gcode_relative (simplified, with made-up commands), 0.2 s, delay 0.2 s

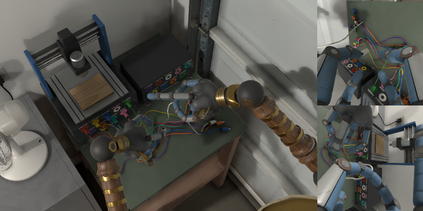R 686 -238 1166, 65 50 -57, 74 -59 33, 0, tips 0 -6 164, 126 0 173, 0 9 164, -115 0 177. L 705 -142 999, 12 -69 -71, -76 39 -51, 61, tips 0 41 179, 41 0 179, 0 -40 178, -40 0 178. Base. Camera 158 167 2301, 42 -27 -87, -58 -81 -3

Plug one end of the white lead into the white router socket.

T1 G91 G1 X-0.5 Y0.2 Z0.4
T2 G91 G1 X0.0 Y-16.3 Z-8.9 A1.7 B0.0 C-3.4 S55.5
T2 M100 (thumb) 0.0 -5.1 0.0
T2 M100 (index) -5.1 0.0 0.1
T2 M100 (middle) 0.0 4.1 0.1
T2 M100 (ring) 4.6 0.0 0.0
